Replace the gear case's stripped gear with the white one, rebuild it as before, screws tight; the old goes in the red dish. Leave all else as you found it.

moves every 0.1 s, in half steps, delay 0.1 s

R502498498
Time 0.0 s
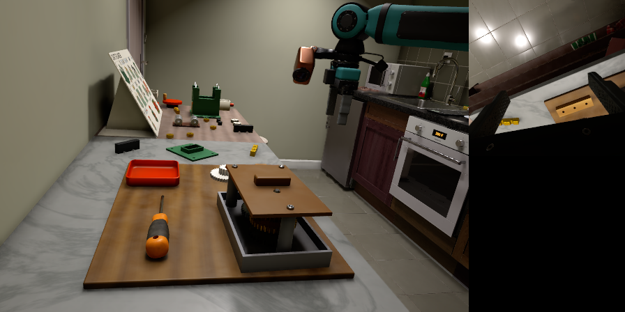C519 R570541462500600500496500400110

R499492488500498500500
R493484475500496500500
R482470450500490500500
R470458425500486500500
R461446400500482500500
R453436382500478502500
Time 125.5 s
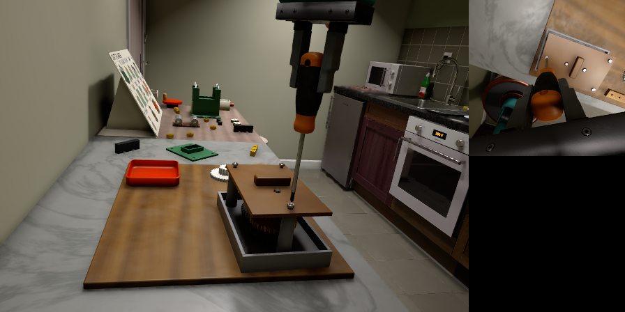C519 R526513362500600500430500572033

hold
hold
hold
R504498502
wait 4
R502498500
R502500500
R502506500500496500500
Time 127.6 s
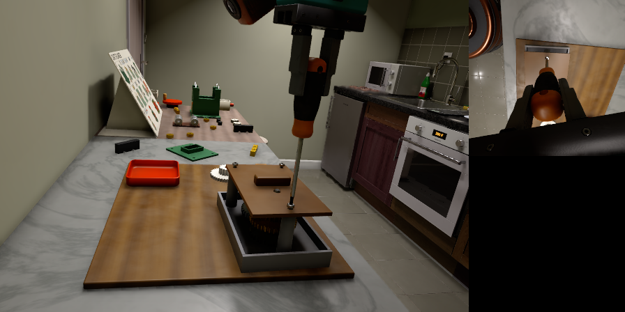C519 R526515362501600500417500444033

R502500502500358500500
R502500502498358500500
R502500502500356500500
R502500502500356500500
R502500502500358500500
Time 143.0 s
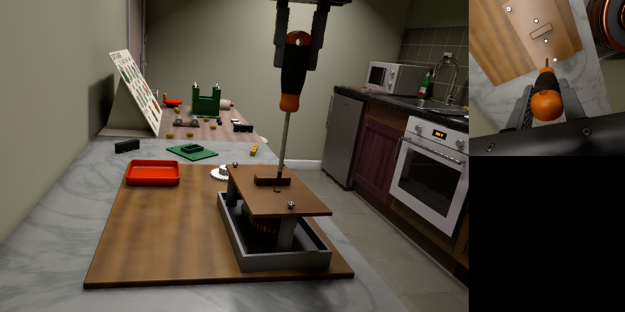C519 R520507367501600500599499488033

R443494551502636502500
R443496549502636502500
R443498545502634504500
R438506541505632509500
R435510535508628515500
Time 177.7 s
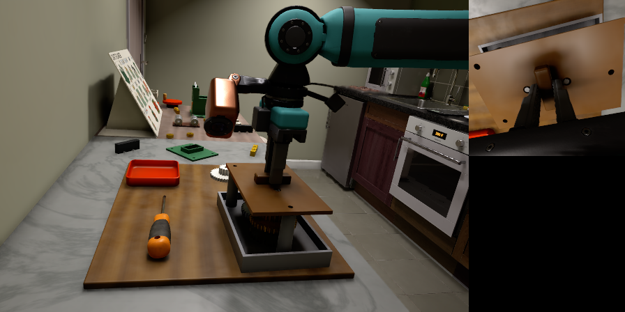C519 R522555383500600500521500402019

R502484500
hold
hold
hold
R503480494
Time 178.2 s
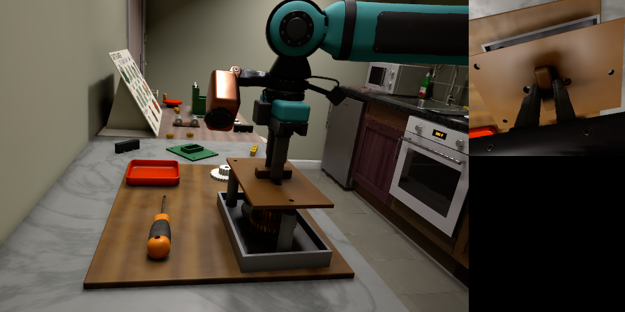C519 R522553383500600500521500402019

R506466479
R514464446
R520476409
R527488380
R527494364
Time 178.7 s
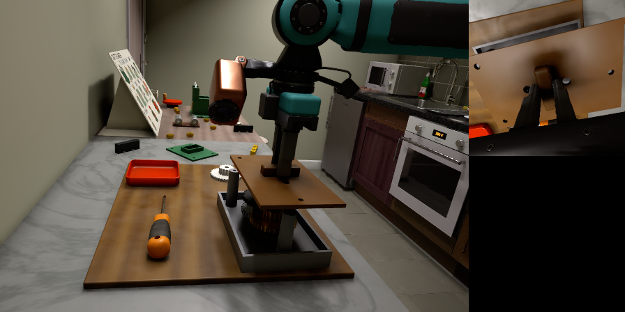C519 R524548374500600500521500402019

R529494360
R531494358
R531494358
R531498360
R529514366
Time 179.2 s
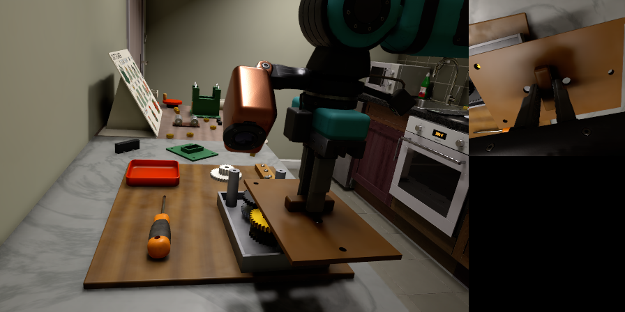C519 R529548344500600500521500402019

R527536376
R520572409
R512604444
R508622477
R503622494
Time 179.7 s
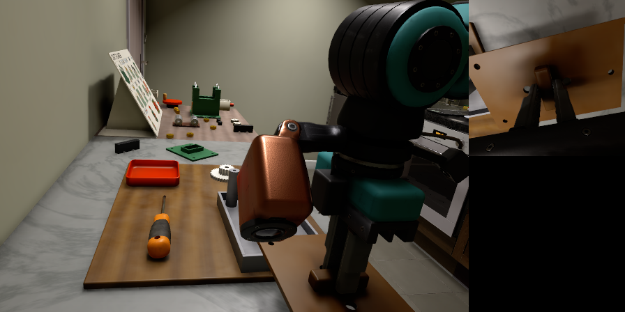C519 R534562323500600500521500402019

R502598500
R502570502
R502544502
R502526502
R502512502
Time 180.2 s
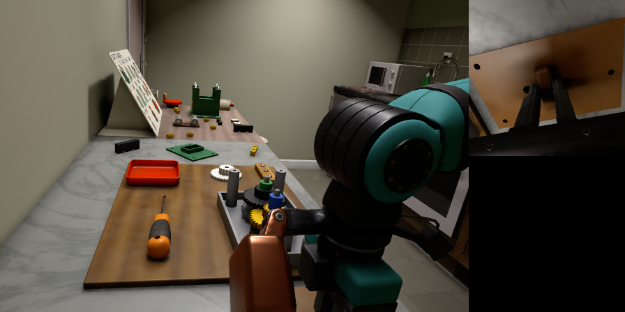C519 R534580323500600500521500402019

R502504502500500500513
R502502502
hold
hold
hold
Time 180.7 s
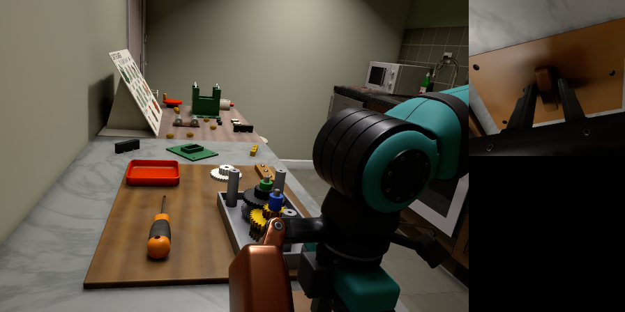C519 R534582323500600500521500402032

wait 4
R500496504
hold
hold
R502498502
hold
hold
R502478500
R502456502
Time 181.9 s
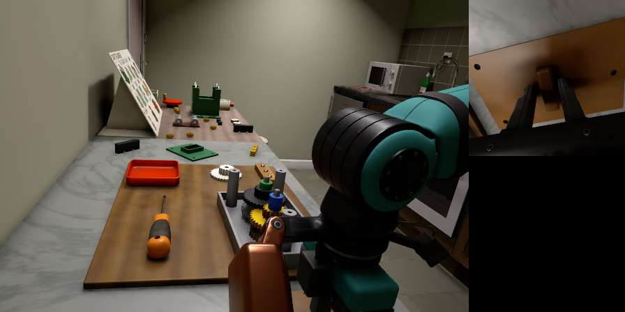C519 R534582323500600500521500402032

R502418502
R502392504500500500515
R500372516500502500500
R496372535500508500500
R488396572500516500500
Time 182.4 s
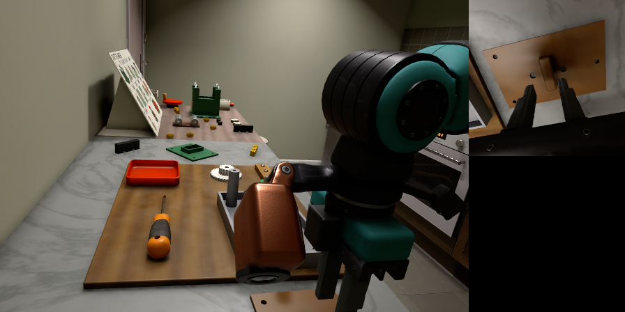C519 R534566324500600500521500402032

R481430605500524500500
R476464631500530500500
R475484642500534500500
R474496646500534500500
R474500646502534500500
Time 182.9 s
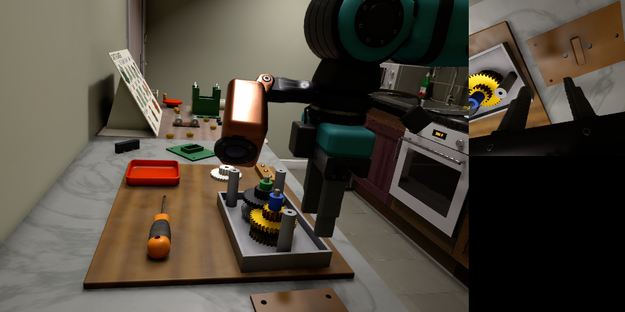C519 R529551344500600499504499400047

R474502646502534500500
R474500646502534500500
R473500642502534500500
R475500634502532500500
R480500609502526500500
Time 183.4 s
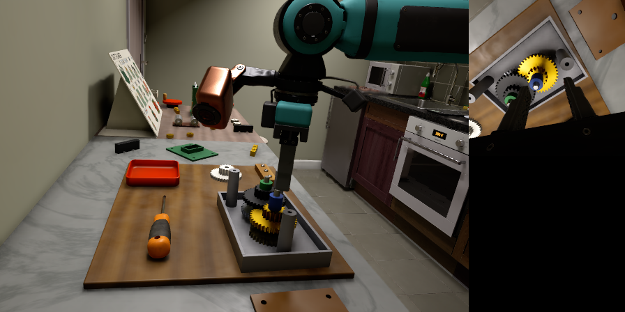C519 R523551374500600499479499402047

R487500582502518500500
R493500547
hold
R501498506500502502500
hold
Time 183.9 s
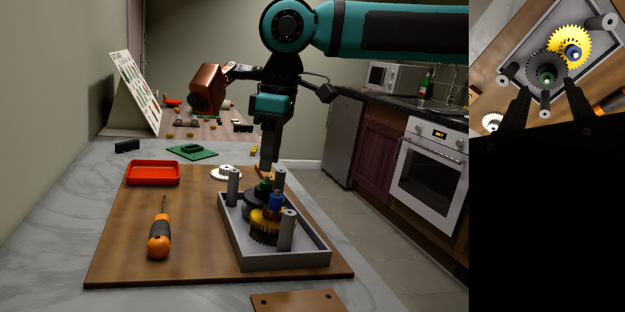C519 R520552391500600500467500406047

R502498500
hold
R502508498
R502524498
R502546498
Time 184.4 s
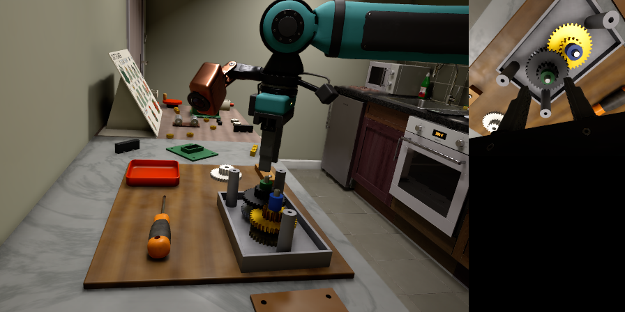C519 R520552391500600500466500406047

R502566500
R502568500
R502556500
R502534500
R502516500
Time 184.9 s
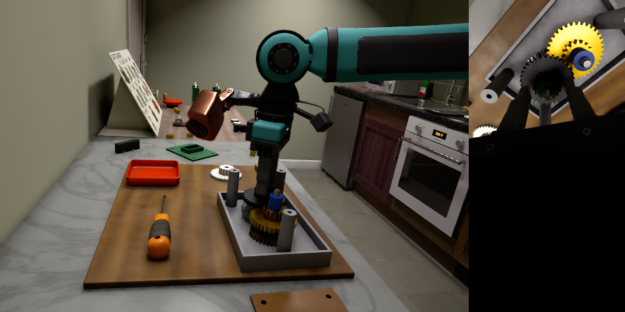C519 R520564391500600500466500406047

R502504500
hold
R502498500500500500460
R502498500500500500460
R502498500500500500465
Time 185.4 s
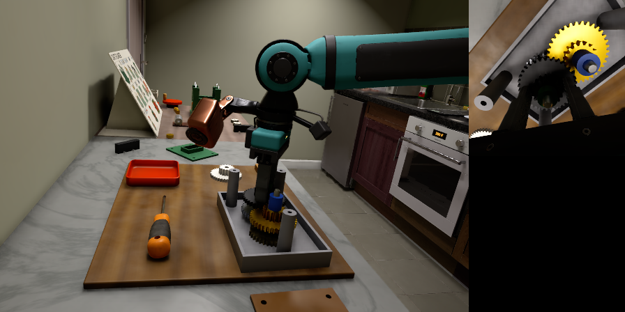C519 R520566391500600500466500406035

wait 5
R502498498
hold
hold
R502484498
R502466500
R502444500
R502432500
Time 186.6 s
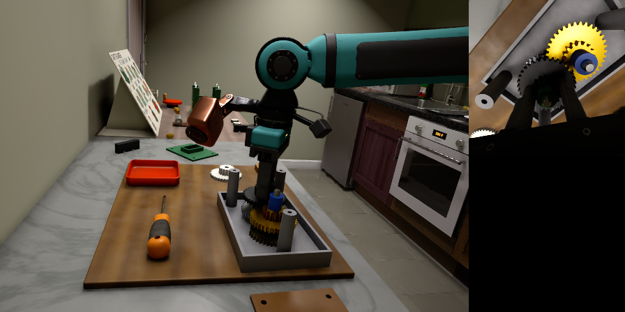C519 R520565390500600500466500406034

R502432500
R502442500
R502462500
hold
hold
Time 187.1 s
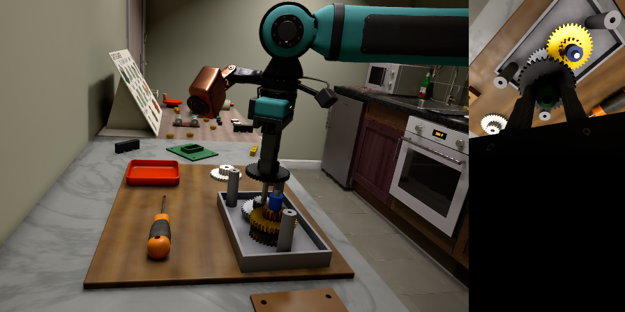C519 R520553390500600500466500406034

hold
R484496502
R462496504
R429496510
R401498515
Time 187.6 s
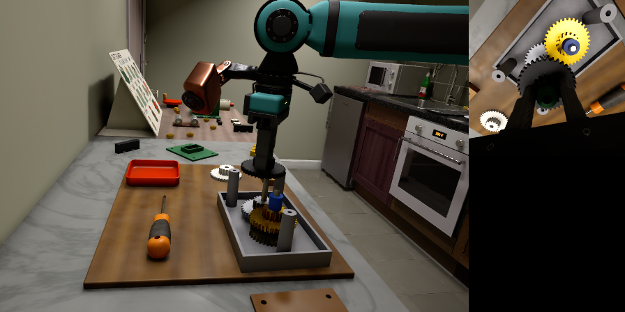C519 R516552391500600500466500406034

R381500519
R373508520
R385538517
R407570512
R445600508
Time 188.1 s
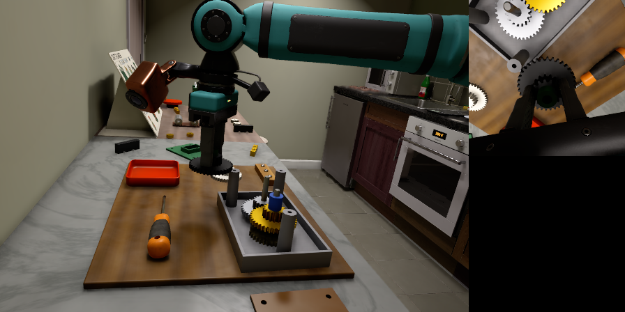C519 R492555395500600500466500406034

R474610503
R496598500
R502576500
R502550500
R502532500
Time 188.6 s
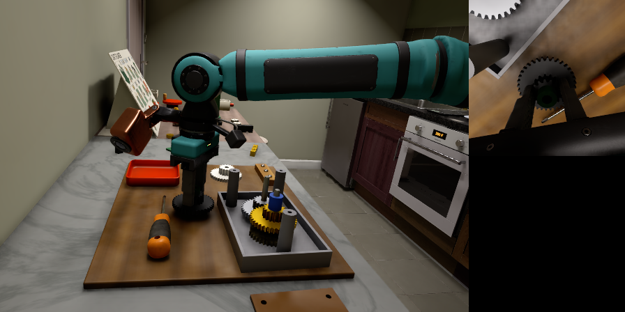C519 R487576395500600500466500406034

R502516500
R502506498500500500513
hold
hold
hold
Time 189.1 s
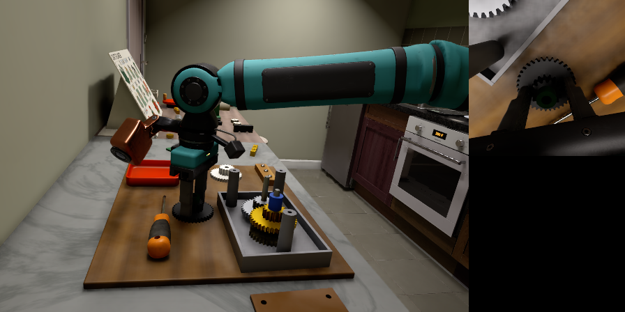C519 R487579395500600500466500406047

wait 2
R502480500
R502460500
R502426500
R506402499
R515384492
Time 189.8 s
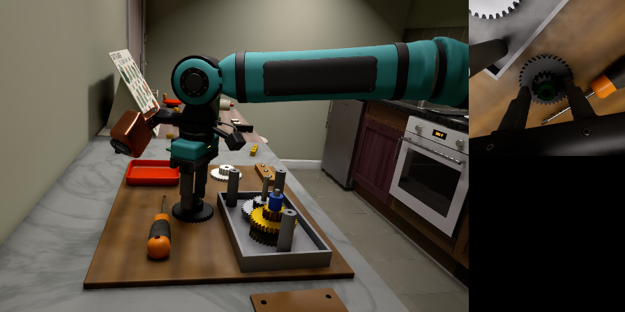C519 R487574395500600500466500406047

R534382482
R565404467
R591434454
R612466443
R618486439
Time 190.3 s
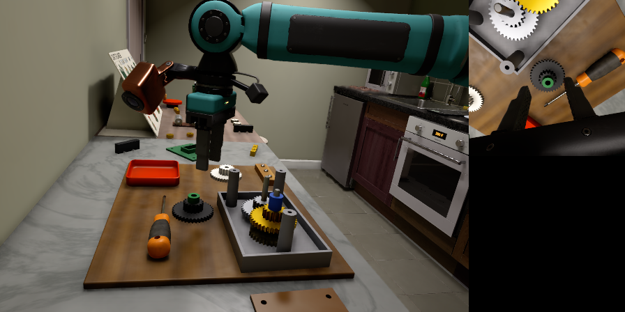C519 R495553391500600500466500406047

R618496439
R608500444
R589500454
R567500466
R538498482
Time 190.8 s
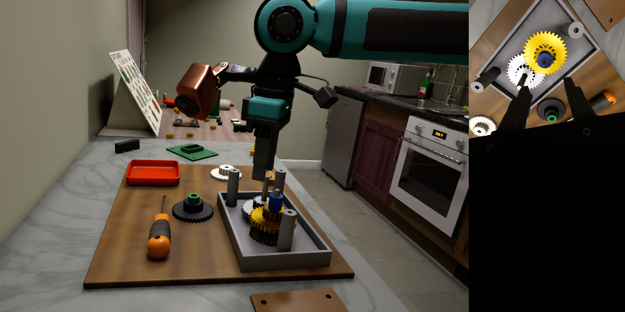C519 R519552379499600500466500406047

hold
R506498497
hold
hold
R504510500
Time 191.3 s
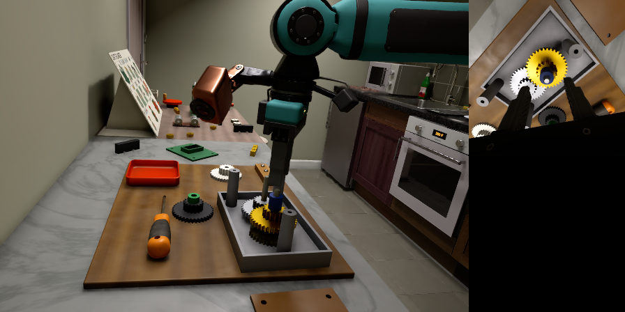C519 R523552377500600500466500406047

R504526500
R504548500
R502564500
R502568500
R502562500
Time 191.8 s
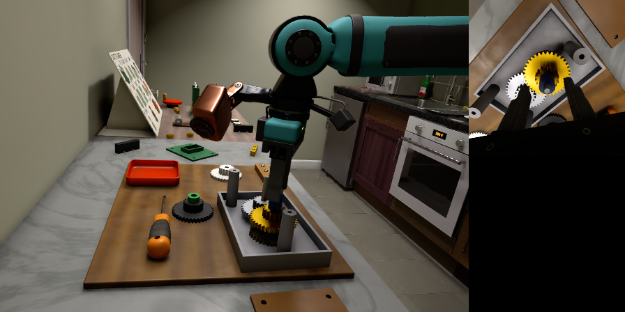C519 R523560377500600500466500406047

R502546500
R502532500
R502516500
hold
hold
